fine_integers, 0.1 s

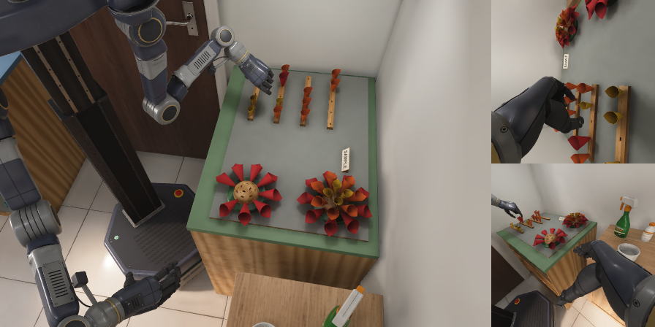R 500 -123 174, -55 42 -72, 52 85 10, 96, tips 15 -12 123, 21 106 124, 4 106 125, -13 107 122, -28 104 102. L 181 544 134, 3 48 -88, -100 10 2, 26, tips 15 -18 124, 15 -75 125, 7 -43 74, -10 -40 66, -21 -39 60. Base. Camera 899 -103 1066, -45 34 -83, 65 76 -5
50043,-12330,17395,-6078,-23263,-3756,9600,1494,-1202,12307,2111,10563,12425,395,10632,12533,-1254,10667,12163,-2815,10435,10223,18142,54443,13362,-18364,20311,4890,2613,1535,-1814,12446,1523,-7511,12543,657,-4344,7376,-962,-3988,6580,-2150,-3878,5952,0,0,0

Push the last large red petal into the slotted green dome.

50047,-12302,17403,-6071,-23261,-3759,9600,1492,-1200,12307,2112,10562,12425,393,10631,12533,-1256,10666,12164,-2816,10434,10224,15995,59136,11717,-18358,20320,4965,2595,1547,-1791,12447,1528,-7419,12566,658,-4346,7387,-963,-3988,6585,-2116,-3886,5907,4,-4,-1
